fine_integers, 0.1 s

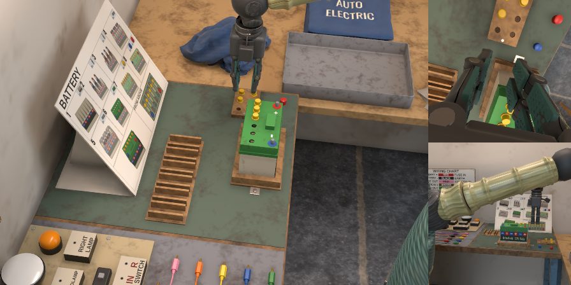R 718 -358 144, 0 0 -100, -91 -42 0, 32. Camera 124 715 1133, 38 -60 -70, -83 -55 2
71787,-35776,14401,26459,-16897,-69,3170

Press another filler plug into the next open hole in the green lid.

74444,-38711,10749,26444,-16899,68,3169
